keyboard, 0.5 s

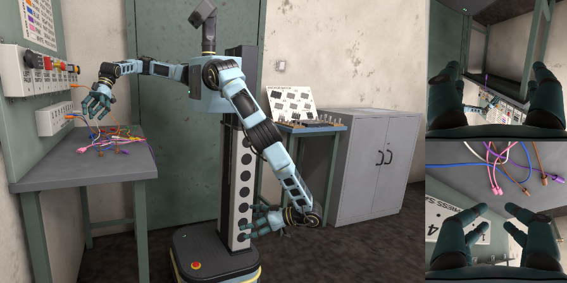R -491 140 999, -18 82 -54, 96 1 -30, 26, tips 19 -21 131, 19 21 131, -19 21 131, -19 -21 131. L 150 497 805, -83 39 41, -39 12 -91, 112, tips 19 66 131, 19 -66 131, -19 -66 131, -19 66 131. Base. Camera 1101, 1 24 97, 100 -2 0

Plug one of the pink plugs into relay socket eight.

R> a31 f66 s49 i2 q12
